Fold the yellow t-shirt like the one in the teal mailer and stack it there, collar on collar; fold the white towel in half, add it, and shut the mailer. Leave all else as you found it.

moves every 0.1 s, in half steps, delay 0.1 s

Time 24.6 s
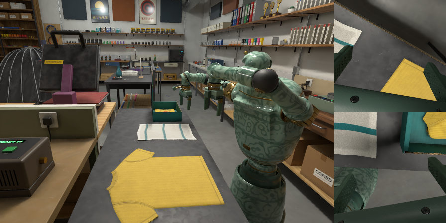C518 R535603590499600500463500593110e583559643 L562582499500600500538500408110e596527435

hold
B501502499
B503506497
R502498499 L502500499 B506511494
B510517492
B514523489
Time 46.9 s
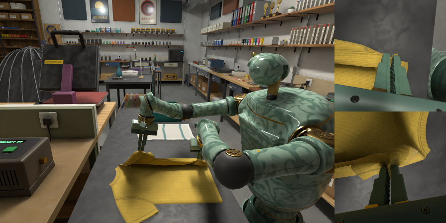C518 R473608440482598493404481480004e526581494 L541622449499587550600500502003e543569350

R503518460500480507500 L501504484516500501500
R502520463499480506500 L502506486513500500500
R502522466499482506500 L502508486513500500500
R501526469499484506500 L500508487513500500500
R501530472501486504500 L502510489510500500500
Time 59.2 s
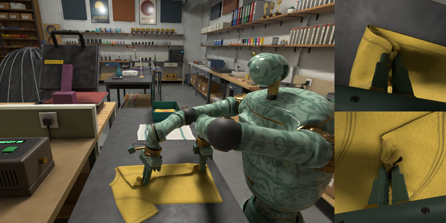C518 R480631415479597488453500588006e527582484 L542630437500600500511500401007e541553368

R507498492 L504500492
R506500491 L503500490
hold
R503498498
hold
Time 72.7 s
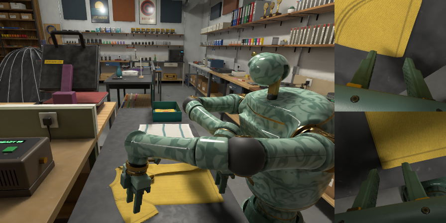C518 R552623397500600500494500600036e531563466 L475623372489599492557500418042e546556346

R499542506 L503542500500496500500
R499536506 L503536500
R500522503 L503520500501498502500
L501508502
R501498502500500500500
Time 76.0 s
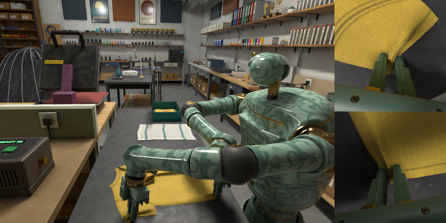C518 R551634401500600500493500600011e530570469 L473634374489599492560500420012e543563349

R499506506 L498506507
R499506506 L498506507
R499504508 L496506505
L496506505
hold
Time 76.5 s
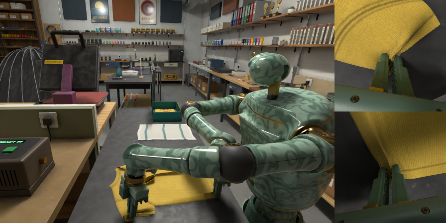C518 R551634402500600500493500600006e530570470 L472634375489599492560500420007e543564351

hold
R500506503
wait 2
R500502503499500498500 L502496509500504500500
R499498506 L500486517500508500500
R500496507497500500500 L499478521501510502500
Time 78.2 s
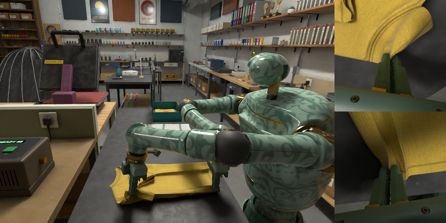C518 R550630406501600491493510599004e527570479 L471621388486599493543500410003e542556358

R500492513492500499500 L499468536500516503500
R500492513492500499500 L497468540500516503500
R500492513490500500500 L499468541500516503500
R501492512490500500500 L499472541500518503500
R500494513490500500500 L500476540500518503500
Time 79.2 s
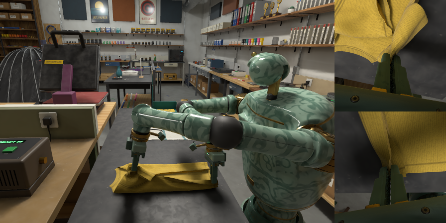C518 R550627412502596473493527596004e526575495 L470610407480598498515501401003e541551368

R500504507490500500500 L499526528504516505500
R500504507490500500500 L501528527504516505500
R500504507489500498500 L501526527502516506500
R502502506489500498500 L501526524501514504500
R501502504490500500500 L501522524501512504500
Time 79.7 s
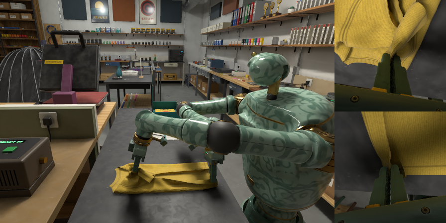C518 R550628414503593464493536593004e526580502 L470617415475597503500503400003e540556369

R501504504493500500500e507524520 L500520523502512503500
R502504506493500500500 L499518521502510503500
R499502506493500500500 L500516520501510504500
R501502504493500498500 L500516520501510504500
R501502504493500498500 L500516517500510503500
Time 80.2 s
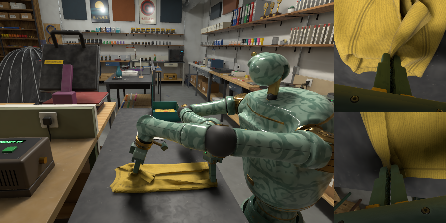C518 R550629415503590457493543590004e528586507 L469623421473596507490504401003e539559371

R501504504494500499500 L499516516501508502500
R501502504493500500500 L499514516501508502500
R502502503 L502514516501508502500
R501502504494500499500 L502514516500508503500
R500502503494500499500 L501512514500508503500
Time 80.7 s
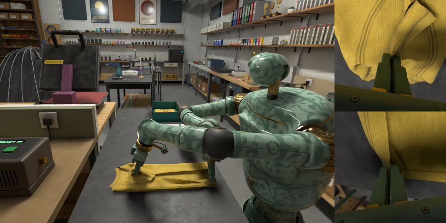C518 R550630417504588453494547588004e530589512 L469627425472595509482504402003e539563374

hold
L500502503501502502500
hold
hold
hold
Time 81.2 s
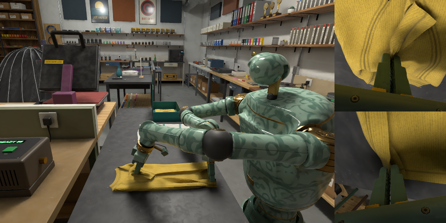C518 R550630417504587451494549587004e531590513 L469629427470595510479504402003e539564374

R502498499504500502510 L502498499500500500511
R502496499510500503521 L502496499500500500532
R502492499514500502500
R502492499516500501515 L502496499500498500520
R502492499517500502500
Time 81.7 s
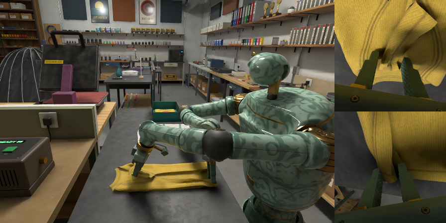C518 R550629417503590456494544589025e529587510 L469629427471595510479504402035e539564374

R500492500517500502510 L502496499500500500515
R502492499514500502500
R502494499511500502500 L501496502
hold
R501498502503498500500
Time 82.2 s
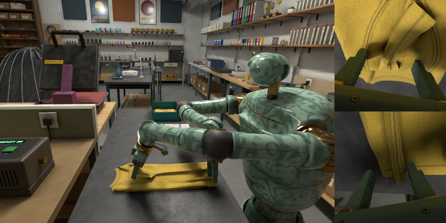C518 R550628416502595468493532594050e526579502 L469628427471595510479504402070e539563374

R501498502
R502498499500500500500
L502498499
hold
hold
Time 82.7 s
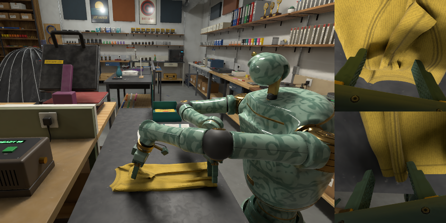C518 R550628416502595469493531595050e526578501 L469628427471595510479504402070e539563374

R499502506506500501497 L502502503500500500496
R497504512510500500495 L505506506499502498493
R496506515513500500500 L507506510
R496506518514500502497 L508504511498502501494
R498504517513500500500 L510502513
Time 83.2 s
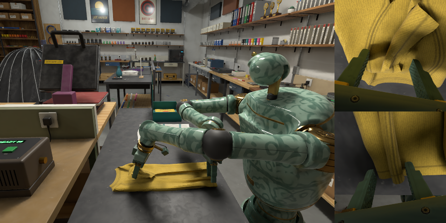C518 R549629418502597474493526596045e526576501 L470629428471595510478504402063e539564375

R498502517510500500497 L509500516500502503492
R498502517507500500500 L510500520
R498500517506500501496 L511500524501502504490
R498500514506500501500 L512498526501502504493
R498500514507500502496 L512498526501502504496
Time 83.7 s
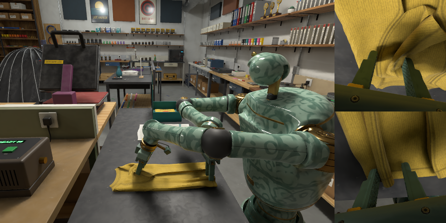C518 R548629423502598483493518598035e526573501 L472630432469595510477503403039e539564376

R498502514508500501500 L509498526500500503494
R498502514506500501497 L510498523501500502497
R498500511504500499500 L509496521
R498500511504500499497 L509496518501500502496
R499500508506500501500 L508496517
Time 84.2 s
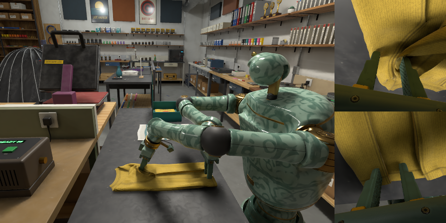C518 R547630426501599488493512599028e526571501 L474629439467594511476503403032e539563379

R499500508504500502497e500504500 L506496515501500502496
R499500506e500504500 L506494515
R499500506503500500500e500502503 L507496512
Re500498500 L503496508
L502498503
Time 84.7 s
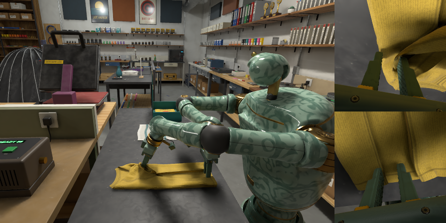C518 R547630428501600491492509599022e526571501 L476629443466593511476503403024e539563381

hold
hold
hold
R501496502 L502496499
R502486503500498500500 L503482498500498500500
R501472504503498500500 L505468496500496497500
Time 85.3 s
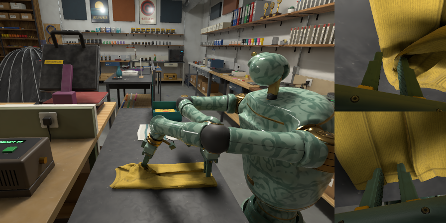C518 R547630428501600492492508599022e526570501 L476628443466594511476503403024e539563382

R500464507503496500500 L506460495500494497500
R500462507503496500500 L507460492501492494500
R500464510503492500500 L508462491502488493500
R500464513504484502503 L510462490504484492503
R496462515503478500500 L511462484506478491500
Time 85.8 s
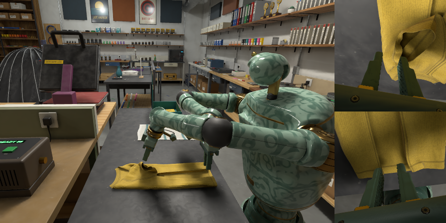C518 R547621430501600494487506599022e526563502 L478618441470595510484506401025e540557380

R493460518503472500504 L513460480506472488503
R489460521503468500500 L515460476508470487500
R487460522503466500500 L515458471508468487503
R482458526503466500500e505492529 L517458462508466487500
R477458530503466500505 L519458458509466486500
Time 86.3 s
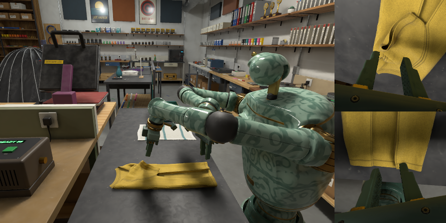C518 R544611436501600496460504592029e527557507 L481608435477597510511513401033e541551376

R473460533501466502500 L521460454509466486500
R471460535501464502503 L521460449508466484504
R471462537503464500500 L523464445508466484500
R466464538503466500500 L525466441509466486503
R465468539503468500500 L524470439508468487500
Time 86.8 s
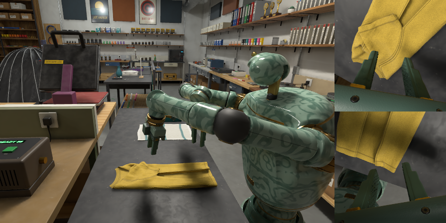C518 R536600445501600497434503575037e529555516 L486598422487598512543517411040e543545365

R463470541501470502504 L524472439508470487500
R463474541501472502500 L522476440508472487500
R463476538503474500500e508506524 L522478440506474488503
R465480537503474500500 L522482440506476488500
R465482537501476502504 L522484440506476491500
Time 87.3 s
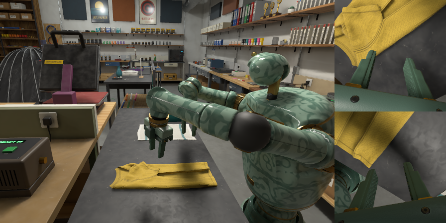C518 R527593455501600499416502555041e532555525 L492592406494598517566517427043e548542350

R465482537501478502500 L522488443506478491500
R467484533501480502500 L521490449506480491500
R480490520501486502500 L513494468502488493500
L505496486
hold
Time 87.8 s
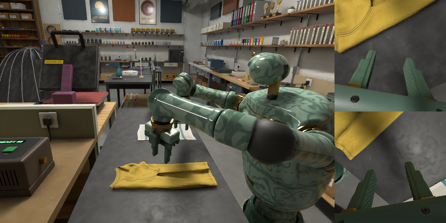C518 R519590462500600499408501540045e534557530 L497590394497598520578515439043e554542338

L501498502500500500500
hold
B502499500
L502500499 B506498500
B510496500
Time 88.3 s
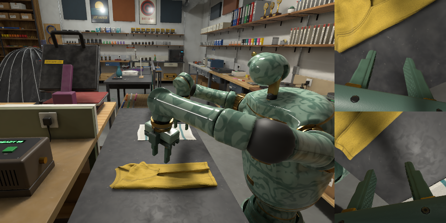C518 R519590462500600499408500540045e534556530 L496589395497598520578515439043e554542338

R498500501 B514495500
B516494500
B518493500
B518493500
B518493500
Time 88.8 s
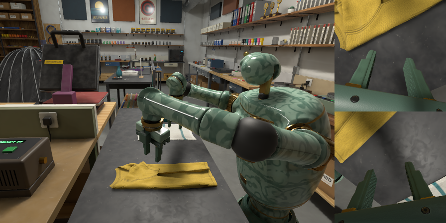C518 R511590465500600499408500540045e527556532 L488590397497598520578515439043e546542340

B517494499
B514495500
B510496500
B506497500
hold
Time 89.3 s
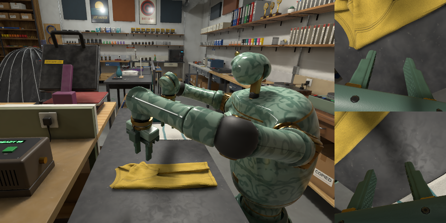C518 R503590467500600499408500540045e519556534 L480590399498598520578515439043e538542342

hold
hold
R483508490498494501500 L492508503500492497500
R463520481496490501500 L482520509500484497500
R449526473494486499500 L474528512499480496500
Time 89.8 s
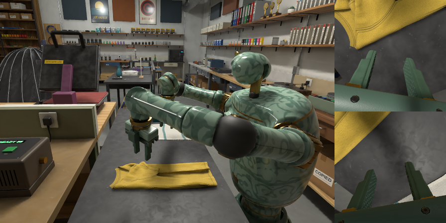C518 R501591466500600499407500538045e518557533 L479591399498598520580514442043e537542343

R445526471493484500500 L474526512501478494500
R441528469492484503500 L472528513501474494500
R436534466492482503500 L469532516502472496500
R432536464492480503500e484560449 L466536515501472494500
R427538463490480503500e487562442 L465536517501470494503
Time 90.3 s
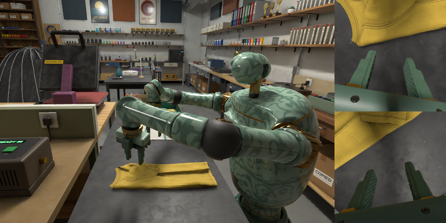C518 R485599458500600493403502524045e513568525 L471599403498598521591510461043e532547349

R425538461490480503500e489558436 L463536518501468494500
R425536461491480504500e492548430 L465536517501468494500
R428534462492480503500e496542425 L466536515501470494500
R432532464492482503500e499530426 L468534514501472494500
R439532466492482503500 L471530515499474496500
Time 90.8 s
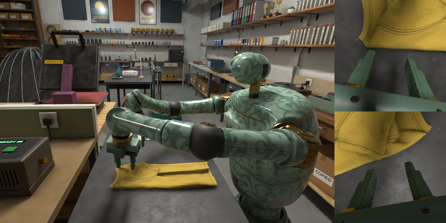C518 R466609448501599485400502506045e510581507 L462609407499598521599504487046e527554359

R443528471492484503500 L472528513500476497500
R449524473492486503500 L475524514500480497500
R455520477494488505500 L478522511500482497500
R471512485 L488512507499488498500
hold
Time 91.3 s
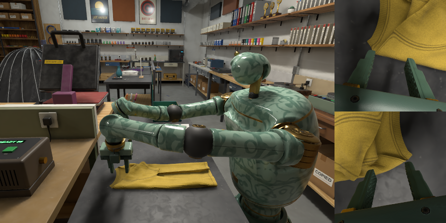C518 R452616441503598479400501493045e511581490 L455616410499598521600500507046e523560371

R499498498500500503500
L502498499
hold
hold
R504514499 L503516500
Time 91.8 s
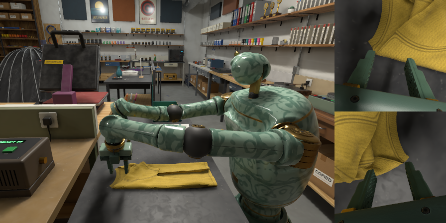C518 R451616441501598479400500493045e511580488 L455616410498598520600500508046e523560372

R506532498 L503534500
R508548497 L503550500502500499500
R508552497500498500500 L503554500
R508548497 L504552502
R506540498 L504542502
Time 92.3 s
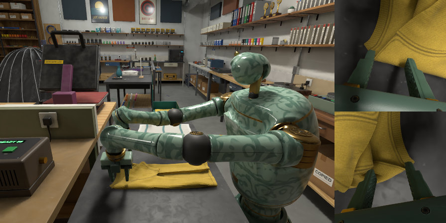C518 R453626440501598479400500492045e512586489 L455627410499598521600499507046e523566371

R504524499 L503524500501500502500
R503508500
L503500500500500500497
L503500500500500500509
hold
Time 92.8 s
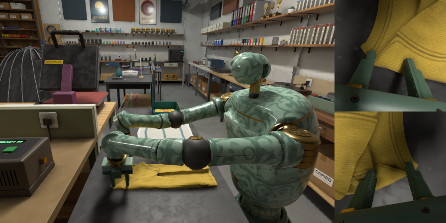C518 R453631440501598479400500492045e513589489 L456631410499598521600500508045e523569371

L500498500
hold
hold
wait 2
R502502499 L503502500
R502504499 L501504502
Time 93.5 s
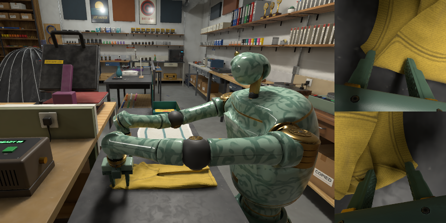C518 R453631440501598479400500492045e513589490 L456631410498598521600500508045e523569371

R502506499 L501506502
R502506499 L501506502
R502506499 L501506502
R500506497 L501506502
R500506497 L501506502
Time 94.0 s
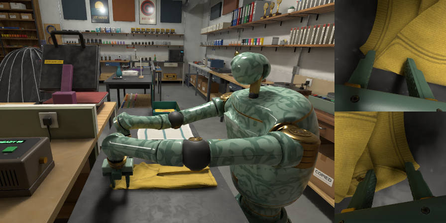C518 R453633440501598479400500492045e513590489 L456633410498598521600500508045e523570371

R502506499
R502506499
L500506503
hold
R502506499500500500493 L500506500500500500493
L503506500
